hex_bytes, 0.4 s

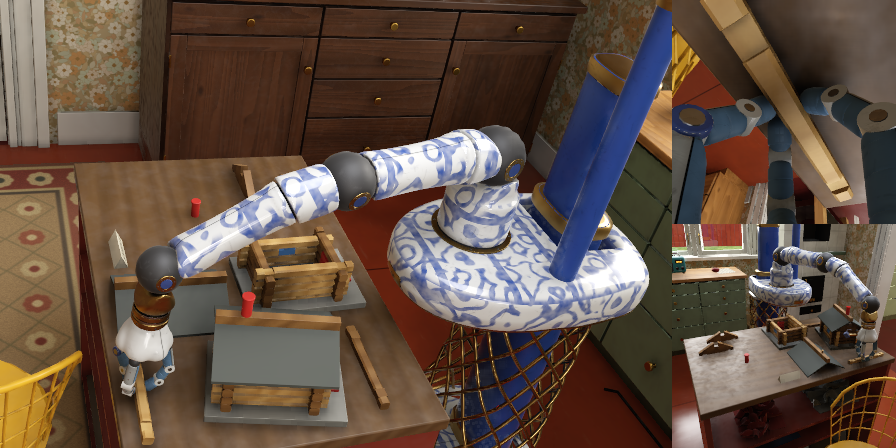R -166 1059 963, -12 99 -4, 76 6 -65, 15, tips 0 -15 144, 20 10 147, -9 1 145. Base. Camera 1077, 10 57 82, 99 -17 0

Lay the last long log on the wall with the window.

81F7CD71A7F97FE83BFEE80080080080F80980C7F180F807800800800
